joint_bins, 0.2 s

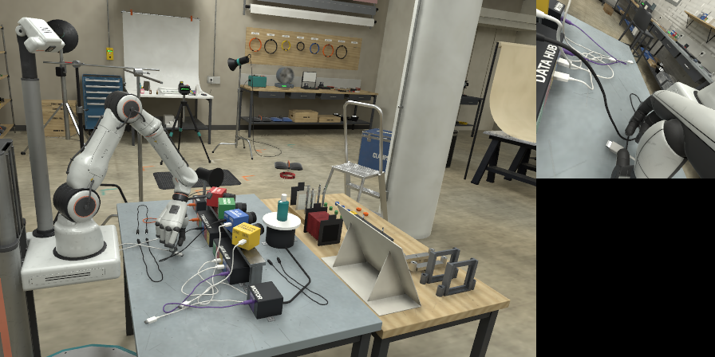R joints -26 24 121 -43 82 138, 408 74 31, 0 0 -100, -55 -83 0, 14, tips 24 42 154, 25 93 157, 9 62 106, -14 57 93, -30 55 85. Torso joints 509. Base. Camera 141 -1392 836, 38 87 -31, 92 -38 8

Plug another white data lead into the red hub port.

137 140 118 126 125 126 26 128 128 128 128 128 128 128 128 128 128 128 128 128 128 128 128 128 128 128
